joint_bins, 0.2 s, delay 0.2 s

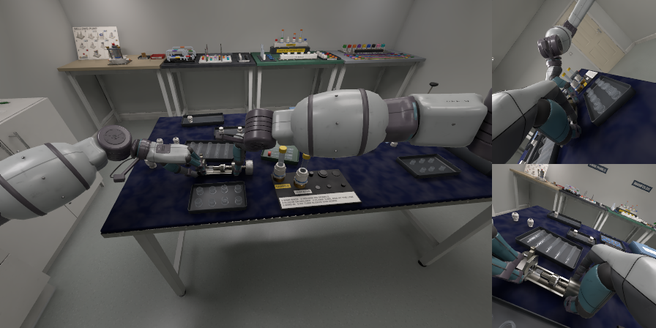R joints 128 34 -105 107 51 -59 90, 790 20 39, 0 20 -98, 100 3 0, 24, tips 21 27 153, 22 87 154, 9 56 78. L joints 89 56 -60 98 125 -49 -78, 752 157 41, 25 -43 -86, 3 90 -44, 2, tips 22 -44 153, 24 -78 155, 9 -55 79. Torso joints 296. Base. Head -1 40. Camera 258 -2 494, 76 -2 -65, -2 -100 0

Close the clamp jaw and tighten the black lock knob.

128 128 128 128 128 128 128 19 128 128 128 128 128 128 128 128 128 128 128 128 128 128 128 128 12 128 130 128 128 126 128 128 128 128 128 128 128 128 128 128
